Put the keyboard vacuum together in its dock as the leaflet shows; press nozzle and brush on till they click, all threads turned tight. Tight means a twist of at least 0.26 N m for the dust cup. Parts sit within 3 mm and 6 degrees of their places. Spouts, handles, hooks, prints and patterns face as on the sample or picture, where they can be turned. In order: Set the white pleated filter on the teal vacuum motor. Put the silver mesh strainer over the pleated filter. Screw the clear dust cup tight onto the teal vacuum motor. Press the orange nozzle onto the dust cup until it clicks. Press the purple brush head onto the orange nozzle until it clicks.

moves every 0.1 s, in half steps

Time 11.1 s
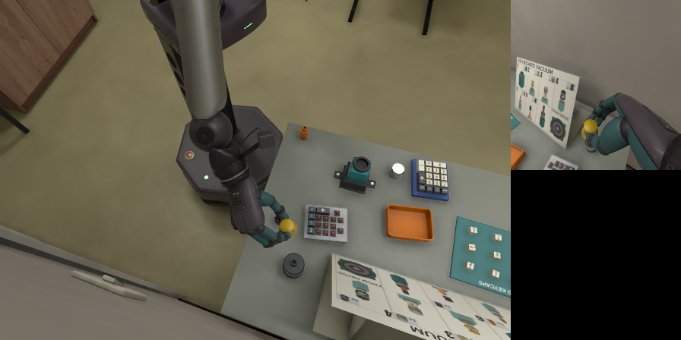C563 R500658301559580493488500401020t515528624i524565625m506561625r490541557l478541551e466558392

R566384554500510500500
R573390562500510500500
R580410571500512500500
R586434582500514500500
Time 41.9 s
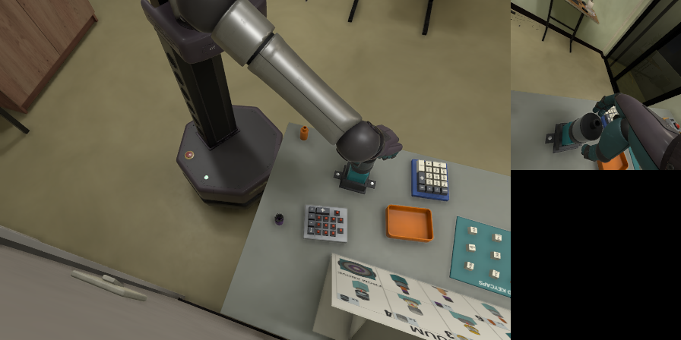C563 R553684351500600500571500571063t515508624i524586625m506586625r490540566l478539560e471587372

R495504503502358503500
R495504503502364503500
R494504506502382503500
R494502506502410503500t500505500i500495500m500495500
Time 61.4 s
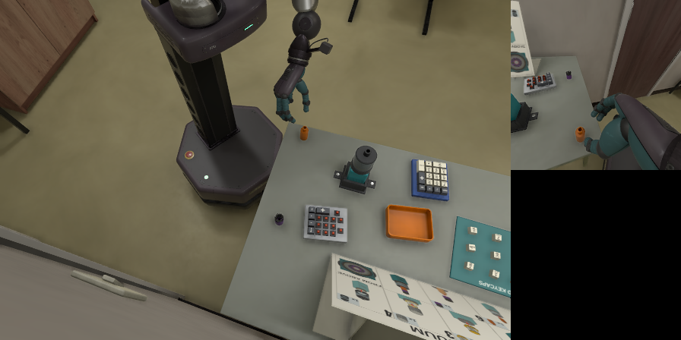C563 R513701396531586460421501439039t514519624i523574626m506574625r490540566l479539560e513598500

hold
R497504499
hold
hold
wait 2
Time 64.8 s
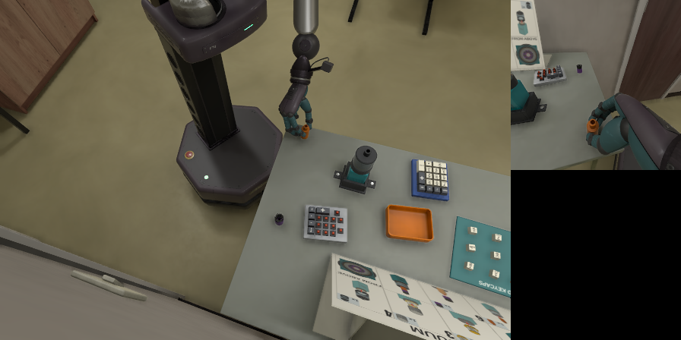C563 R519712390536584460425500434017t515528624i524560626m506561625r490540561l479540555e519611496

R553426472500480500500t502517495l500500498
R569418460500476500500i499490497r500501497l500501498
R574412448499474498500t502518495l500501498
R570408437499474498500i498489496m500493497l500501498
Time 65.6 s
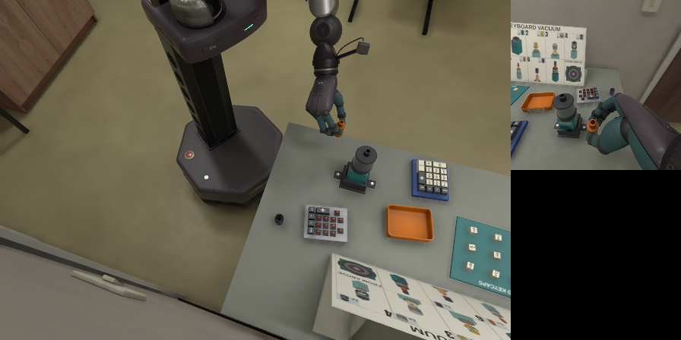C563 R539683371545585471446500416017t515529624i524560626m506561625r490542556l478542551e519583477

R531412413499480498500
R528422417500480500500i498488496
R525444428500480500500
R521470444499482498500
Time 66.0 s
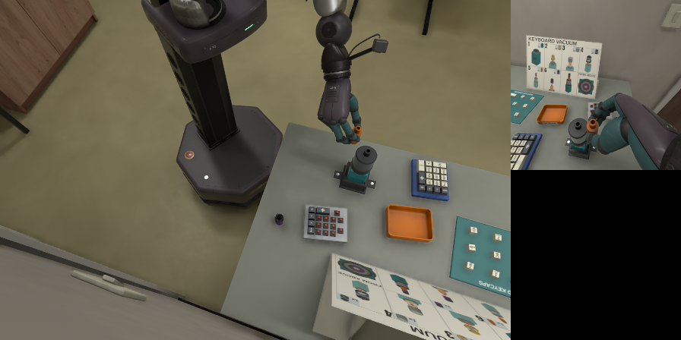C563 R544670358548585477456501410017t515529624i524560626m506561625r490543556l478542551e515570461

R514488464499486498500
R508498482
hold
hold
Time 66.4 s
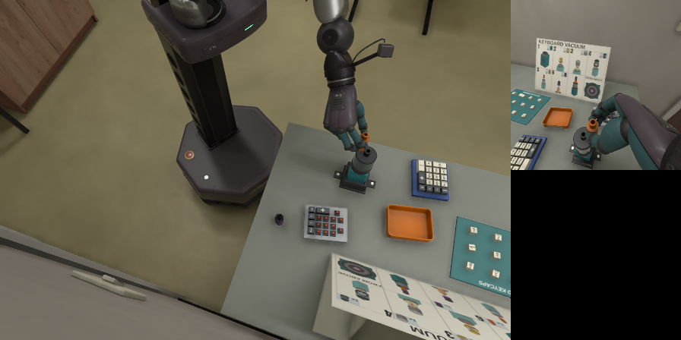C563 R547669353550584480461500408016t515529624i524560626m506561625r490543556l478542551e514568454

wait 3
R497498502
hold
hold
R496498500
R496498500
hold
hold
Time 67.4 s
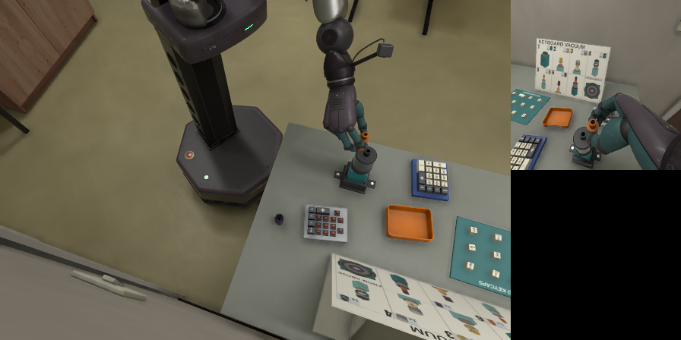C563 R547669353550584480461500408016t515529624i524560626m506561625r490543556l478542551e514568454

R510500497
R522504494502500499500
R528510493503500498500
R524512493
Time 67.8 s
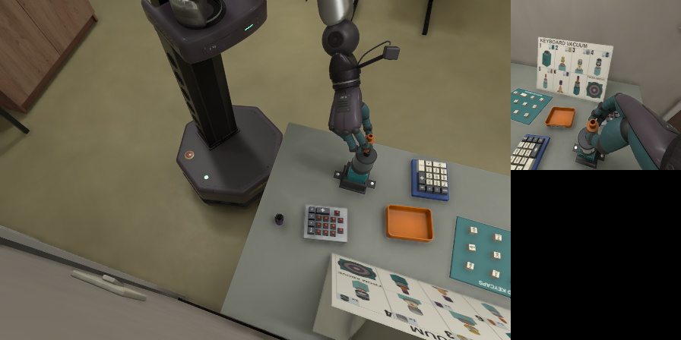C563 R550670352550584480461502408016t515529624i524560626m506561625r490543556l478542551e515569453

R513514495
R504516500
R500516500t504520493i497487495
R497514499
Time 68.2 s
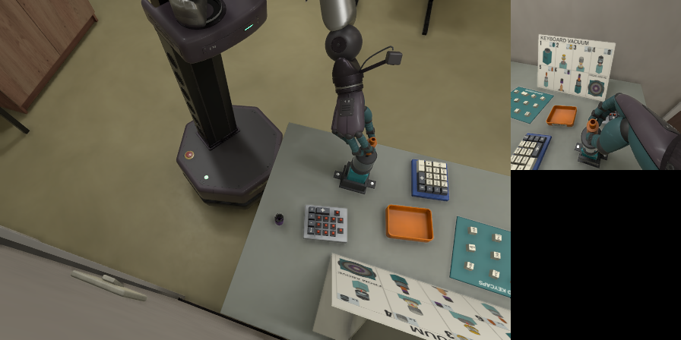C563 R552673352550584481461502408016t516529624i524560626m506561625r490543556l478542551e517571452

R497510499
hold
hold
hold
R498506501t503530489i497482493m500489495r500500501
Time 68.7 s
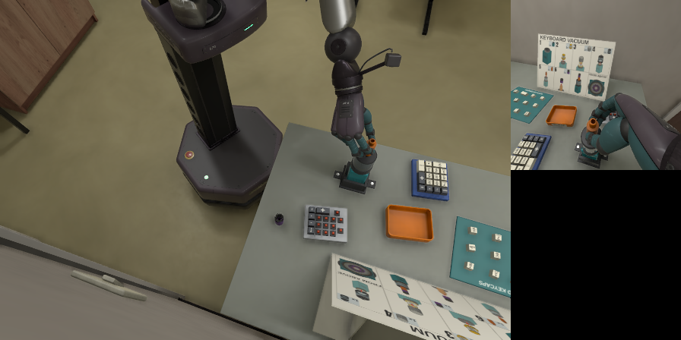C563 R552673352551584481461502408016t516529624i523560626m506561625r490543556l478542551e518572451

R498512501t504538483i496478491m499484493
R498516501t504539482i496477490
R499520503m499484492r500500499
R499520503t503538482
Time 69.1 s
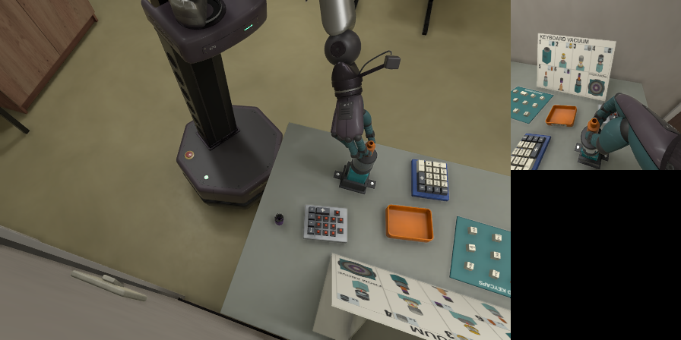C563 R552675351551584480461502408015t517530624i517561626m505559625r490543556l478542551e518573451

R499524505
R499528505
R501532506i503477491m500483492
R501538506
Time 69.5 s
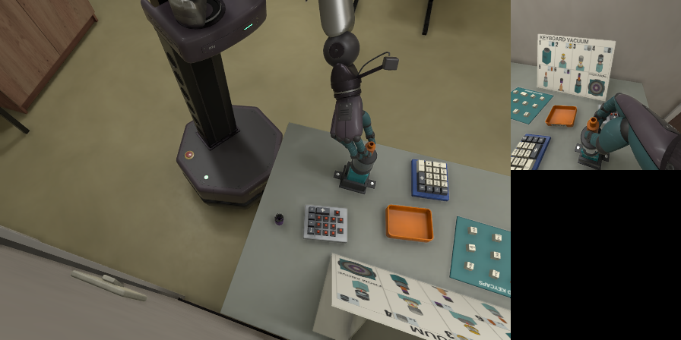C563 R551676351551583480461501408015t520530624i520561626m506560624r490543556l478542551e519574451

R501538506
R501530502
R501528502
Ri492481492
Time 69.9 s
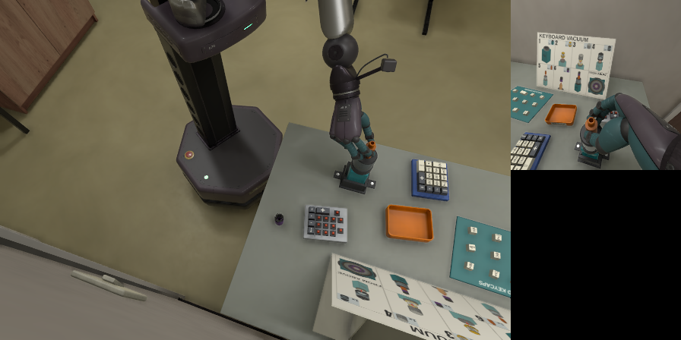C563 R551677352552583480461502408015t521530624i528560626m509561625r490543556l478542551e520576451

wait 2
R503518501
R503512501t499530488i495484494m497486494
R503506501t499511497i498495498m499495498
R503502501t500499500i500501500m501501500
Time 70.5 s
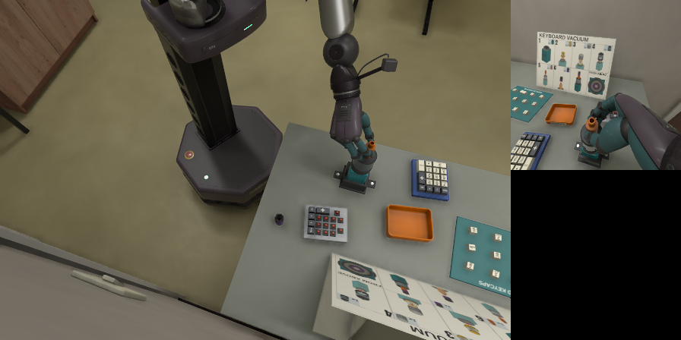C563 R552677352551584480461502408016t520529624i527560626m508561625r490543556l478542551e520575451

R501500502t501497500i500503500m501503500
R500500500t500495500i500504500m501505500
Rt498488500i499515499m500514500r500498504l501498502
Rt496491500i498513499m500514500r500499504l500499502
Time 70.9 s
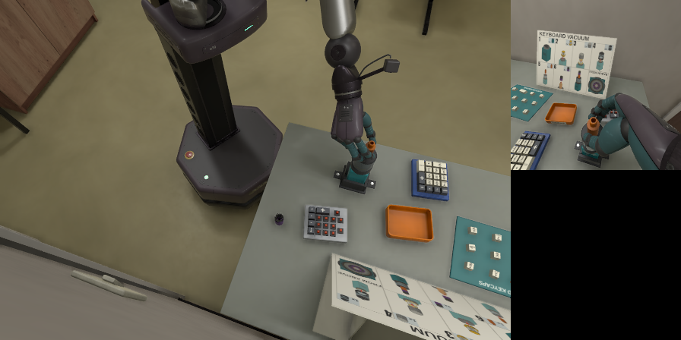C563 R552677352550584481461502408029t520523624i527567626m509568625r490542557l478542551e520575451

Rt496496500i498508499m498509500r500498507l501498506
Ri498501500m498501500l500499503
R492492502t498501500m498498500r500500504
R484480505r500500502l500499503
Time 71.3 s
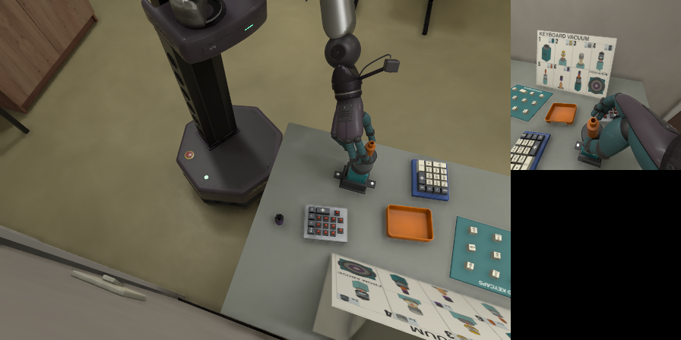C563 R552677352550584481461502408041t516519624i524575625m507575625r490541563l478540556e520574451

R466474501r500500502
R448476493500502500500
R427494478500506500500r500500501l500500502
R415520461501510502500
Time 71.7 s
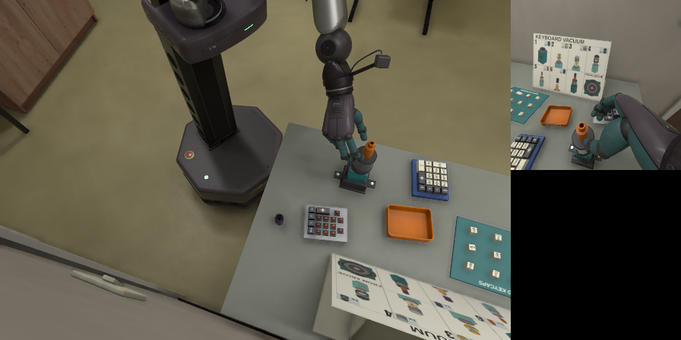C563 R545674351550584480460502408040t515519624i524575625m506575625r490541565l478539559e516570450

R404544449501514502500e517524442
R400558442501514502500
R395562443499514503500
R392562445499514503500
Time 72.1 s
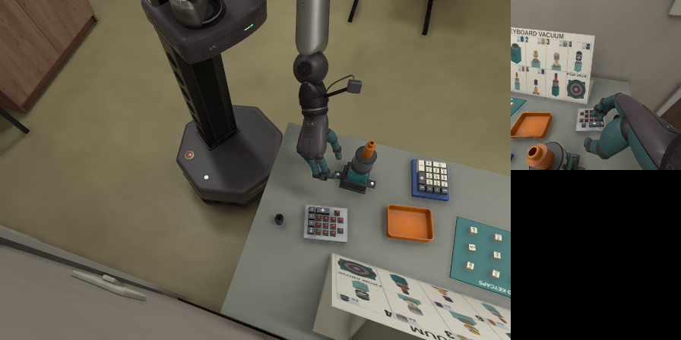C563 R529682342548585477453502412040t515519624i524575625m506575625r490541566l478539560e519574438

R388562449499514503500
R385558453501514502500
R382556460501514502500e506550418
R381554462501514502500e501552418
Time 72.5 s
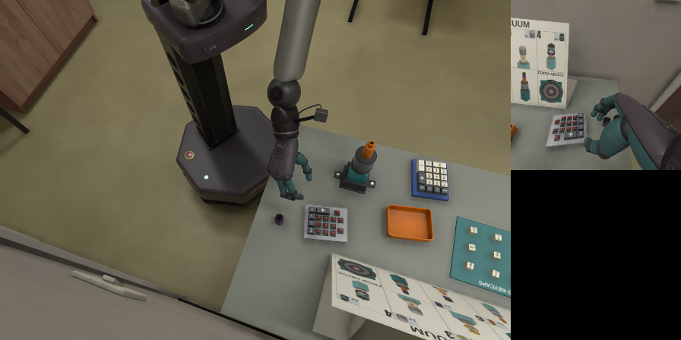C563 R510692333544586473446501416040t515519624i524575625m506575625r490541566l478539560e521582424

R387556468500514504500e500558424
R401556469500514504500e497558428
R427552473499512503500e500556444
R457546478501510502500e505552465
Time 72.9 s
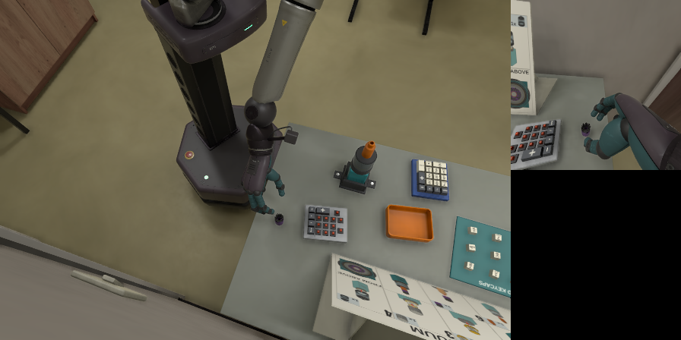C563 R493702328540587470440500420040t515519624i524575625m506575625r490541566l478539560e521591412

R480534486500508500500e509540483
hold
hold
hold
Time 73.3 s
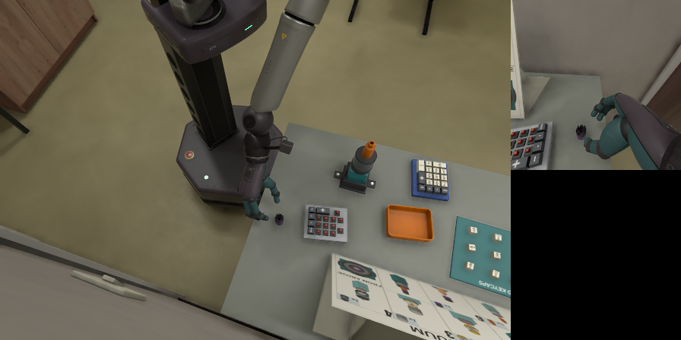C563 R491706326539587469437500422040t515519624i524575625m506575625r490541566l478539560e522596410

hold
R506512494
R513528490501500502500
R521544484
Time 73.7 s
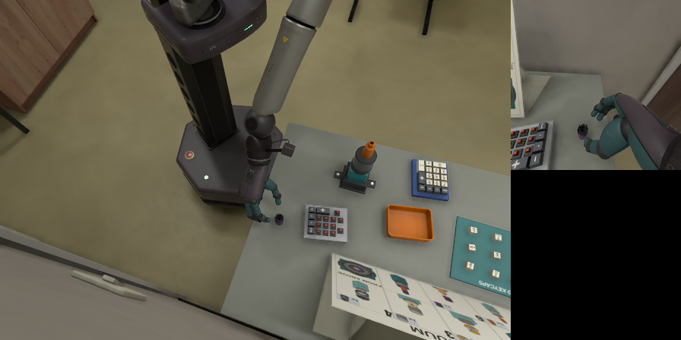C563 R493709325539587469437500422040t515519624i524575625m506575625r490541566l478539560e522598410

R524552482t500505500i500495500m500496500
R521546484
R515536489i500495500m500496500
R508520493t500504500i500495500m500496500
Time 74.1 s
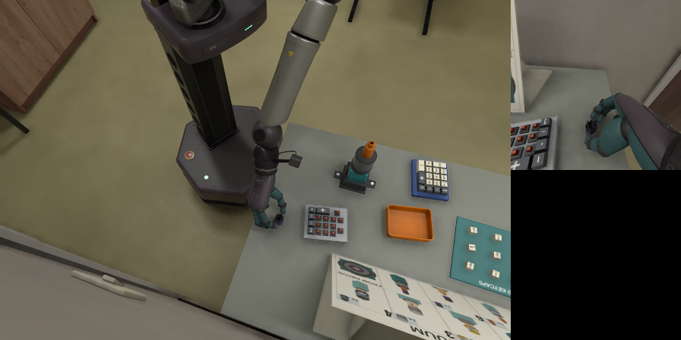C563 R496716322538587469437500422031t515523624i524569625m506570625r490541566l478539560e524606409

Rt500504500i500495500m500496500
Rt500504500i500495500m500496500
Rt500504500i500495500m500496500
Rt500504500i500495500m500496500
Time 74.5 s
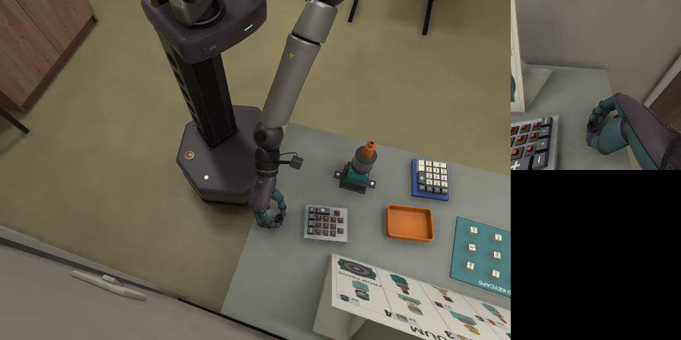C563 R497717322538587469437500422021t515528624i524563626m506565625r490541566l478539560e524607409

Rt500504500i500495500m500496500
Rt500499500i499500500m500496500
Rm500495500
Rt500503499i499497499m499500500
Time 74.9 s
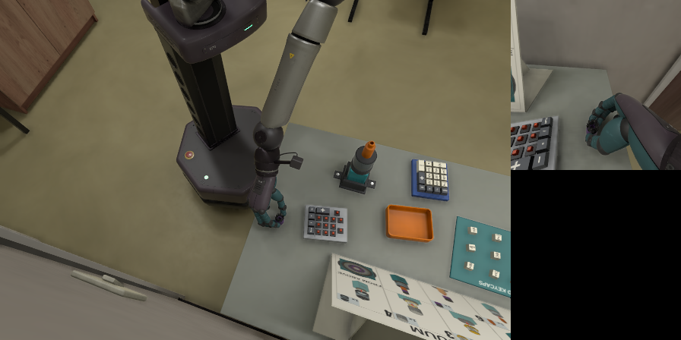C563 R497717322538587469437500422020t515526625i523563626m506561625r490541566l478539560e524607409

Rt500511498i500493499m500499499r500500499l501500499
R500492500t501513497i500493498r500500497l501500497
R504476502500498500500t501513497i499493498m500496498
R520458507500494500500i498492498m500495498r500500497l501500497
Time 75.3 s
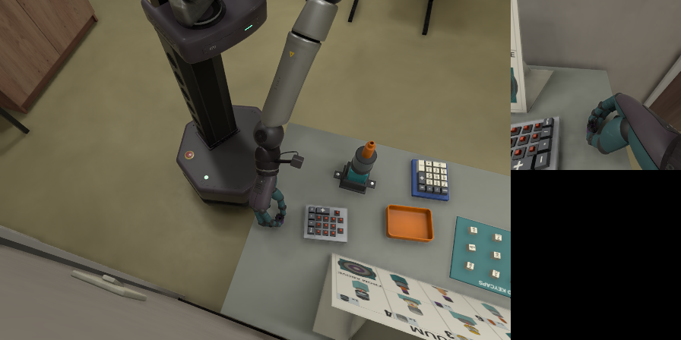C563 R497715322539587470438500422017t514529624i524562626m506562625r490541563l479539557e524606409

R543442514500492500500t502512497i498492498r500500497l501501497
R570434522500490500500
R594430527500488500500r500500497l500500498
R606428531499488498500i499492497l500500498
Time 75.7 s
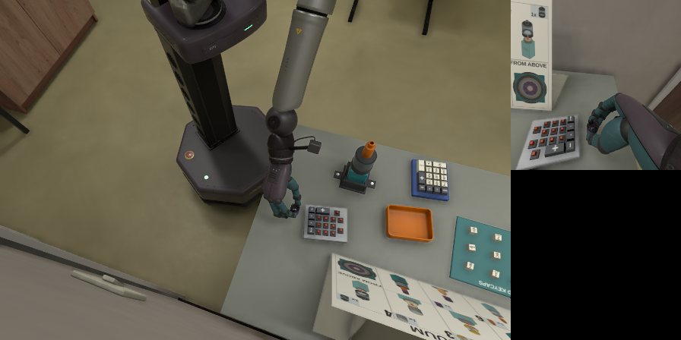C563 R509704325540587472443500418017t515529624i524561626m506562625r490541560l479539554e524596416

R608426535499488498500t502513496r500501497l500500498
R604420539499488498500l500501498
R596412542500486500500t503514496
R584402546500486500500i498491497r499501498l500501499
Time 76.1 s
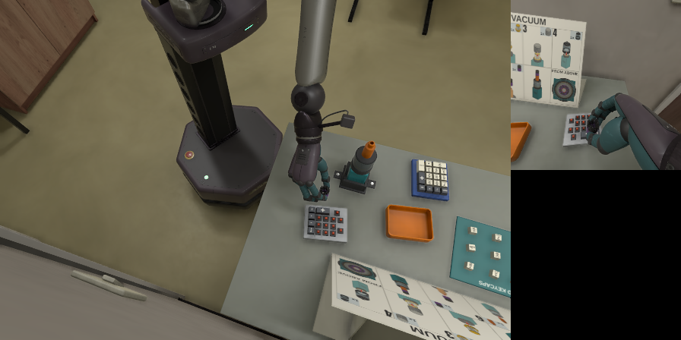C563 R527691332542587474449500414017t515530624i524561626m507562625r491541557l479540552e524585429

R572394549500486500500m499495498l500501499
R562390552499488498500r499501499
R556386553499488498500t502514496r500501499l500501499
R553392552500490500500m500495498
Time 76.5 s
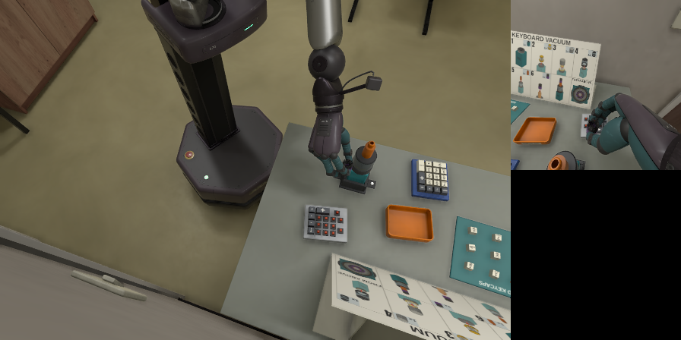C563 R538673341544587477455500411017t515529624i524561626m506561625r490543556l478542551e517571441

R550404550502490499500
R543430542502490499500
R535460533501490497500
R524484521500492500500
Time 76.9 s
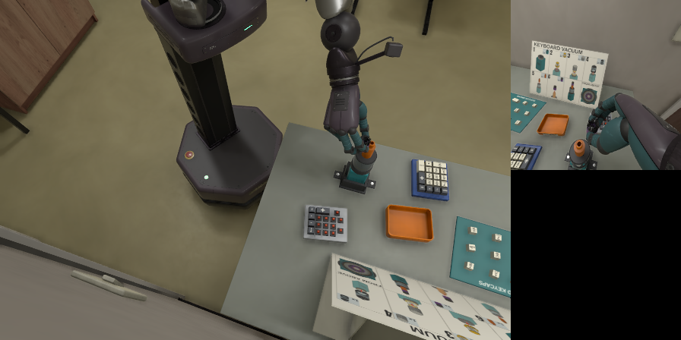C563 R546662348546587480460500408017t515529624i524561626m506561625r490543555l478542551e510563449

R513496511t502516496i498490497
hold
hold
Ri498489496m500494498
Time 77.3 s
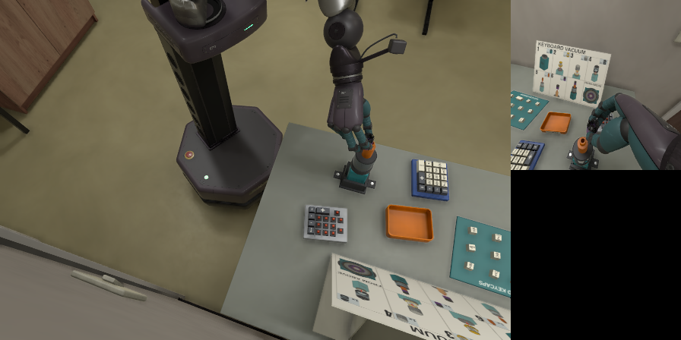C563 R547662349546587481461500408016t515530624i524562626m506561625r490543555l478542551e510563450

hold
R499500503
R509502508e501502502
R518504515e505506509
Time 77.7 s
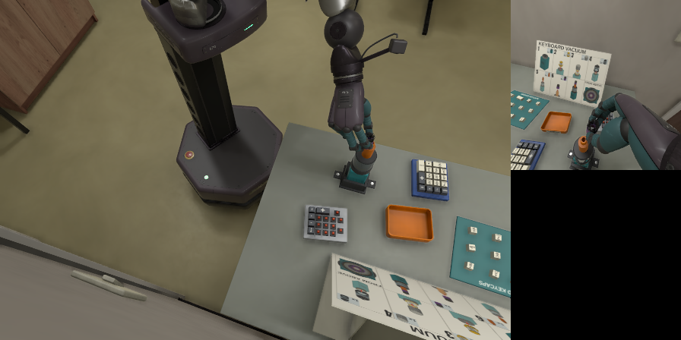C563 R548662349546587481461500408016t515529625i524561626m506561625r490543555l478542551e510563451

R524506518e509510511
R522510518e511512512
R513514511e511514507
R506516506502500499500e511514503
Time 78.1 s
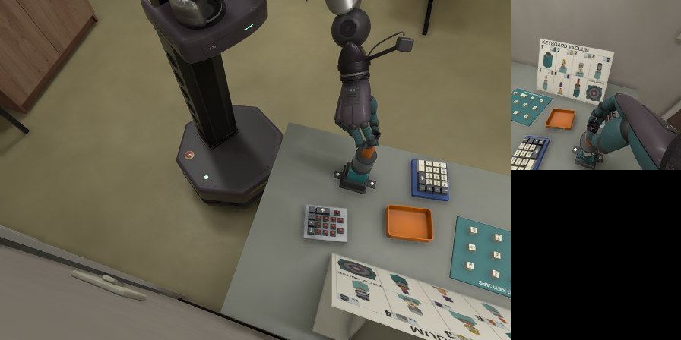C563 R552664352546587481461500408016t515529625i524561626m506561625r490543555l478542551e512565452

R501516502t503517495m500495498e511512498
R498514501
hold
hold
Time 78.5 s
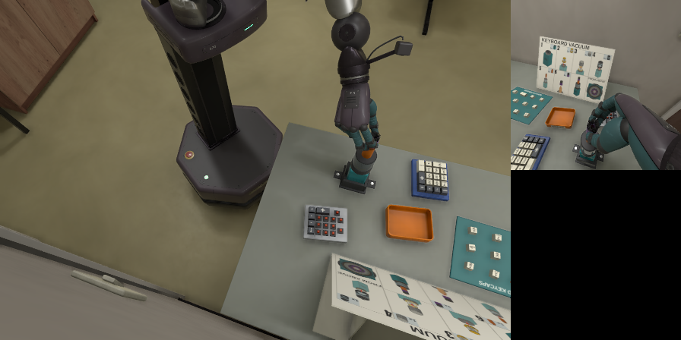C563 R552666352546587481461501408016t516529625i524561626m506561625r490543555l478542551e513566452

hold
R498508501t503521493i498487496m499493497r500500501l500500501
R498512501t504532487i497482493m499488494
R498516501t505538482i496478491m499484492
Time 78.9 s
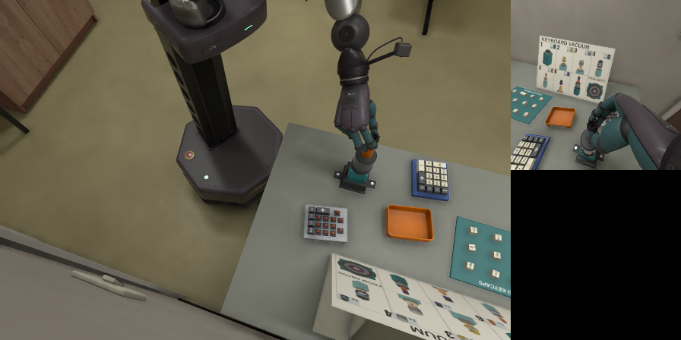C563 R552667352546587481461501408015t516530624i524561626m506561625r490543556l478542551e514567452

R498518501t505538482i496477490m499483492
R498518501
R498522501t504537482i494477490
R499522498
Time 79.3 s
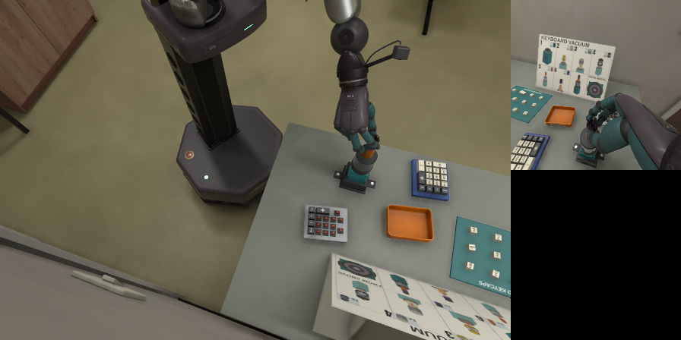C563 R552669352546587481461501408013t515532624i529560626m504561625r490543556l478542551e515568452

R499522498t505536483i489477490m501482491r500501499l501500499
R499528498t505536482i493479491
R499530498501500502500
R501530497
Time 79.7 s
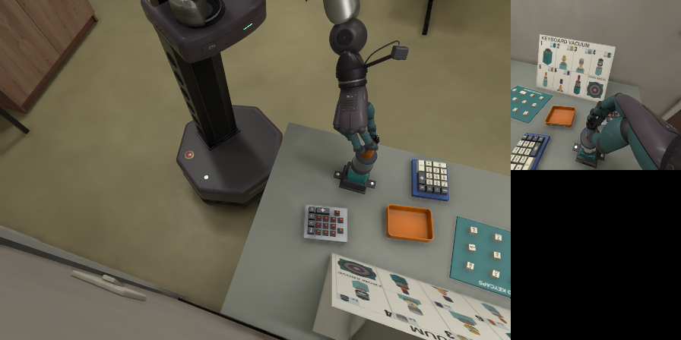C563 R552669352547586481462500408014t517533623i528561626m506562625r490543556l478542551e516569452

hold
hold
R501520497
R501512497t502528489i494484494m499486494
R501506497t500510497i497494498m500495498
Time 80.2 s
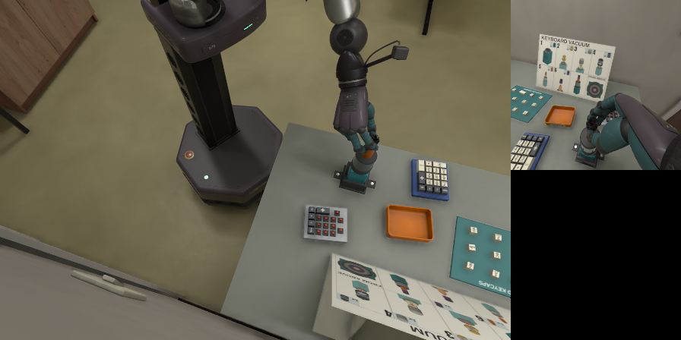C563 R552669352546587481462500408014t517532623i528562626m506563625r490543556l478542551e516569452

R501500497t500499500i500501500m500501500
Rt500497500i500503500m501503500
R499498498t500495500i500505500m500505500
R494488501t500487500i500514498m500514500r500498504l500498504
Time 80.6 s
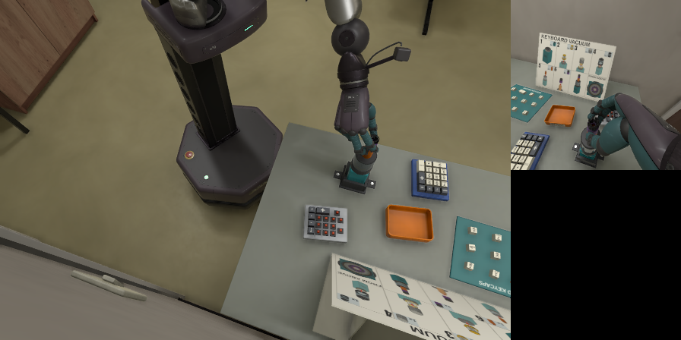C563 R552670352546587482462501408023t516528624i528566626m507567625r490543556l478542551e515569452

R484472505t499491500i497507499m500508500l500499503
R475456510t499484500i498514499m500515500r500498507l500498506
R468442512t499487500i497513500m500512500r500500504l500499503
R462426515i498511500r500500504l500500502
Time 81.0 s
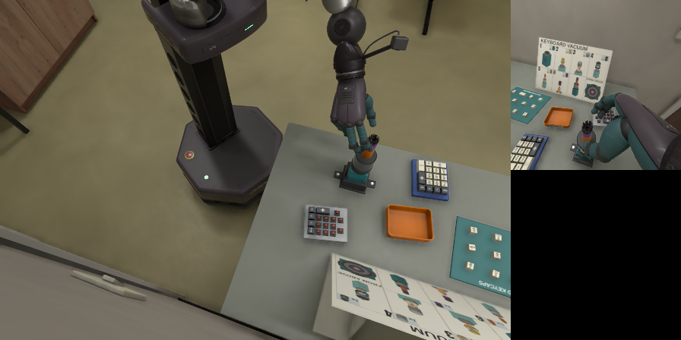C563 R549662353546587482461501408058t515511624i525583625m507584625r490541563l478539556e511564453

R456412516m500504500l501500502
R457410518r500500502
R459420517l500500502
R468438512r500499501l500500502
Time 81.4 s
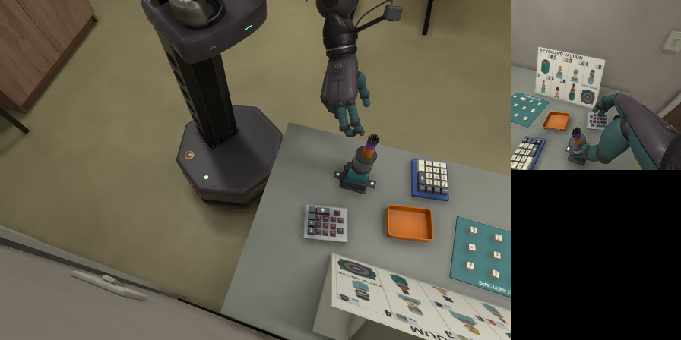C563 R542648356546587482461501408063t515508624i524586625m507586625r490541565l479540558e499554457

R477458509r500499501
R486476504
R492488502
hold
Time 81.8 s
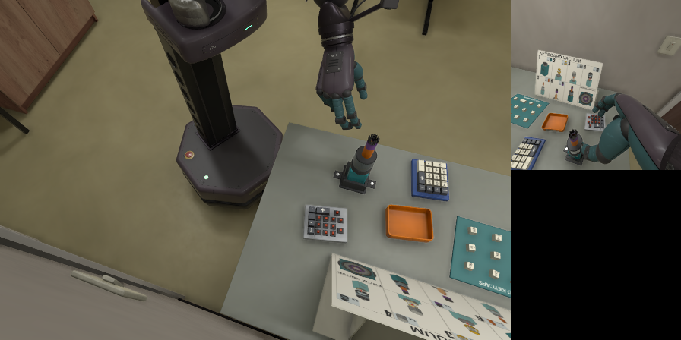C563 R540644357546587482461501408063t515508624i524586625m507586625r490540566l479539560e494551459

hold
hold
hold
hold
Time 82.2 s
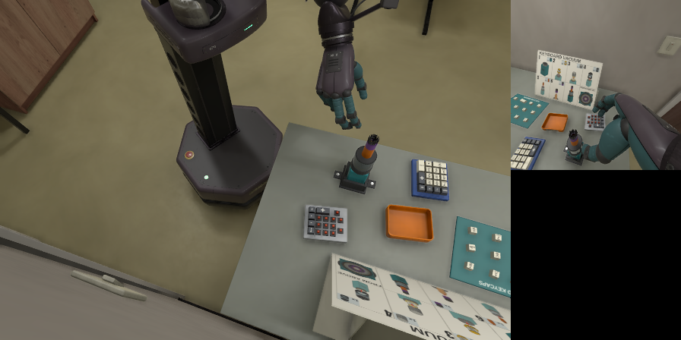C563 R540644357546587482461501408063t515508624i524586625m507586625r490540566l479539560e493550459

hold
hold
hold
hold
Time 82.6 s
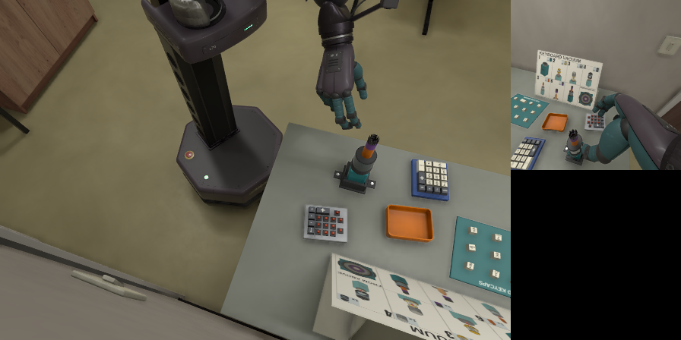C563 R540644357546587482461501408063t515508624i524586625m507586625r490540566l479539560e493550459

done
